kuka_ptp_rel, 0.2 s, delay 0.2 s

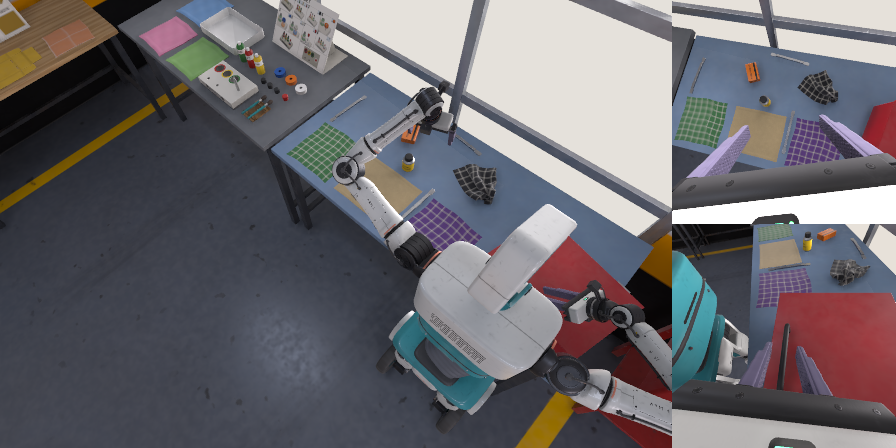R joints 114 74 -122 138 -66 42 -24, 303 -107 190, 1 68 -73, 96 -22 -19, 44. L joints 169 73 -132 99 100 -105 39, 408 472 430, 35 13 -93, 34 -94 0, 128. Torso joints 401. Base. Camera -402 -15 1489, 29 39 -87, 71 -70 -8

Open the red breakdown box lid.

R: PTP_REL {A1 -1.43, A2 -2.08, A3 -0.86, A4 0.04, A5 -3.07, A6 -2.57, A7 2.35}
L: PTP_REL {A1 0.10, A2 0.03, A3 0.05, A4 0.12, A5 0.02, A6 -0.10, A7 0.09}
